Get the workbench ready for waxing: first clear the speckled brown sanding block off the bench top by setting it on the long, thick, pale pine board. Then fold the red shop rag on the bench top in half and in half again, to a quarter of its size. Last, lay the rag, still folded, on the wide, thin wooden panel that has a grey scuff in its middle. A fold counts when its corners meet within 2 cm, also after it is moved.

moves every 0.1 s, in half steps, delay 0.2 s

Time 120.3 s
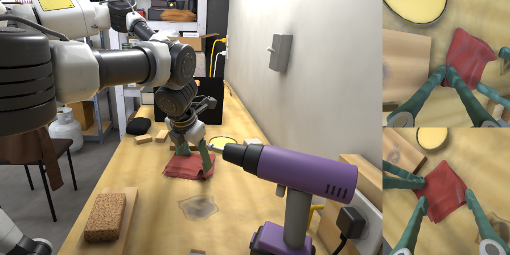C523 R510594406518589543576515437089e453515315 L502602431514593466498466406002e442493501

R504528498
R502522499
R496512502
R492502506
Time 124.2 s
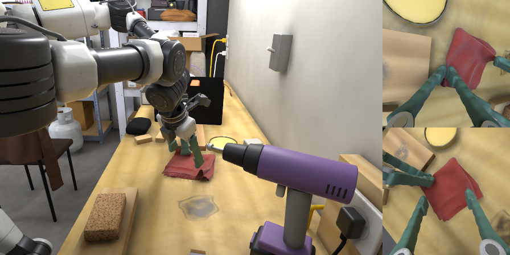C523 R502593411518589543576515437089e453515315 L502602431514593466498466406002e442493501

R514518497
R514516497
R513514498
R513510498
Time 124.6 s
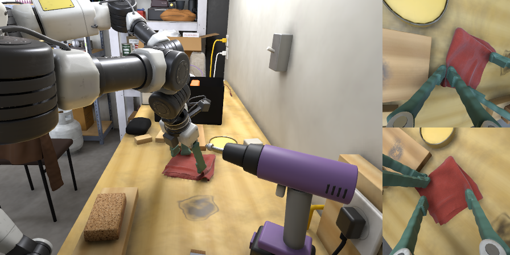C523 R505597411517589543576515437089e452517317 L503602431514593466498466406002e442493501

R513506498
R510502497
R510502497
hold
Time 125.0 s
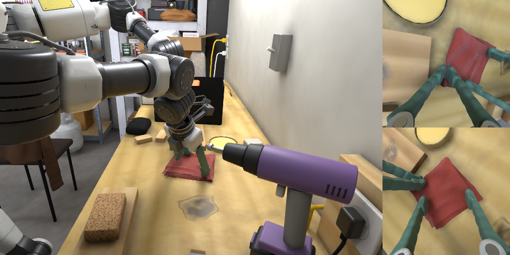C523 R508599410518589543576515437089e452518318 L503602431514593466498466406002e442493501

hold
hold
R502500499
R505500497
R507500496
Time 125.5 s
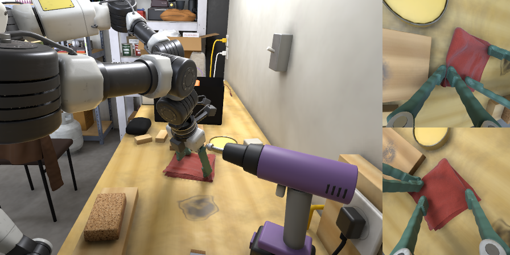C523 R509599410518589543576515437089e452518319 L502602431514593466498466406002e442493501

R509500496
R508500498
R506500499
R504500498
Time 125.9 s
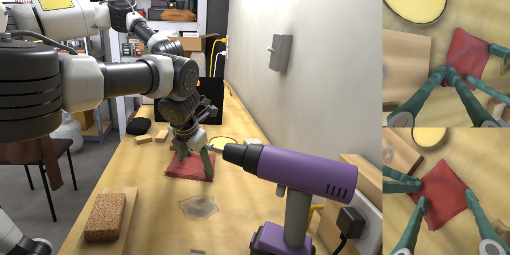C523 R511599409518589543576515437089e452518320 L502602431514593466498466406002e442493501

hold
hold
R504500498
R507500496
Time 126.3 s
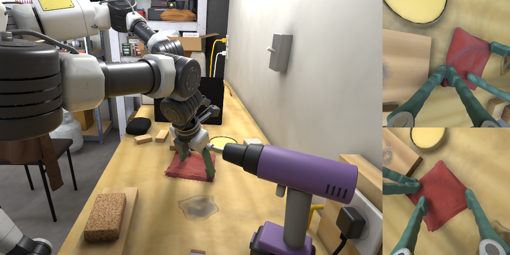C523 R511599409518589543576515437089e452517320 L502602431514593466498466406002e442493501

R505490497
R500482496499500498500
R487482486495502494500e504484476
R473490477490504489500e502484459
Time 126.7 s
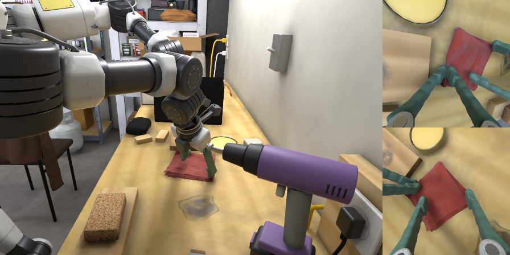C523 R512597408518589542576515437089e452516319 L503603431514593466498466406002e442493501

R465496470489504487500e501492457
R464502468488504488500
R471512472488504490500
R479522479491502491500
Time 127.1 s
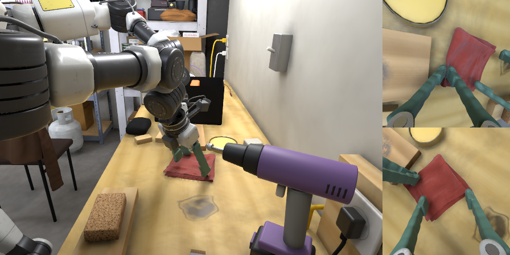C523 R505596402528590534575502434089e453514311 L503602431514593466498466406002e442493501

R488522490
R497518495
R500512496
R502506495
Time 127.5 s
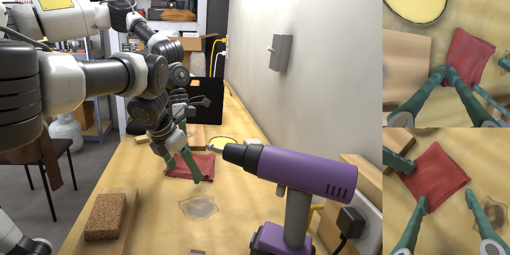C523 R502600399532590531574497433089e452516308 L502602431514593466498466406002e442493501

R505500493
R506500490
R505500491
R502500495
